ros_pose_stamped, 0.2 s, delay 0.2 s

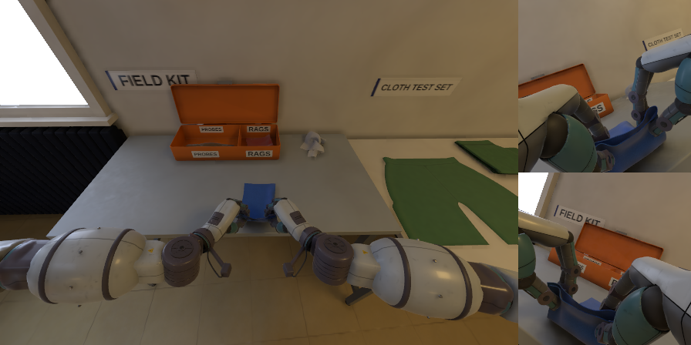R 539 -39 885, 42 38 -82, 82 23 53, 0, tips 22 51 151, 29 70 154, 5 71 154. L 539 54 883, 44 -36 -82, -83 20 -53, 0, tips 22 -50 152, 29 -68 153, 6 -64 154. Base. Head 0 45. Camera 196 0 1448, 71 0 -71, 0 -100 0
right_pose: {position: {x: 0.5392, y: -0.0392, z: 0.8847}, orientation: {x: 0.551, y: 0.780, z: 0.289, w: 0.067}}
right_gripper: {position: 0.0000}
right_thumb: {thumb_x: 0.0219, thumb_y: 0.0506, thumb_z: 0.1515}
right_index: {index_x: 0.0290, index_y: 0.0697, index_z: 0.1538}
right_middle: {middle_x: 0.0055, middle_y: 0.0712, middle_z: 0.1544}
left_pose: {position: {x: 0.5394, y: 0.0545, z: 0.8833}, orientation: {x: -0.562, y: 0.772, z: -0.288, w: 0.072}}
left_gripper: {position: 0.0000}
left_thumb: {thumb_x: 0.0220, thumb_y: -0.0496, thumb_z: 0.1520}
left_index: {index_x: 0.0293, index_y: -0.0681, index_z: 0.1532}
left_middle: {middle_x: 0.0065, middle_y: -0.0639, middle_z: 0.1540}
base: {forward: 0.0000, left: 0.0000, turn_left: 0.000}
head: {pan: 0.001, tilt: 0.786}

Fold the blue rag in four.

right_pose: {position: {x: 0.5619, y: -0.0408, z: 0.8974}, orientation: {x: 0.575, y: 0.784, z: 0.234, w: -0.005}}
right_thumb: {thumb_x: 0.0241, thumb_y: 0.0686, thumb_z: 0.1445}
right_index: {index_x: 0.0289, index_y: 0.0568, index_z: 0.1488}
right_middle: {middle_x: 0.0061, middle_y: 0.0634, middle_z: 0.1511}
left_pose: {position: {x: 0.5611, y: 0.0545, z: 0.8964}, orientation: {x: -0.588, y: 0.775, z: -0.234, w: -0.002}}
left_gripper: {position: 0.0004}
left_thumb: {thumb_x: 0.0236, thumb_y: -0.0694, thumb_z: 0.1441}
left_index: {index_x: 0.0288, index_y: -0.0571, index_z: 0.1484}
left_middle: {middle_x: 0.0068, middle_y: -0.0571, middle_z: 0.1505}
base: {forward: 0.0000, left: 0.0002, turn_left: 0.000}
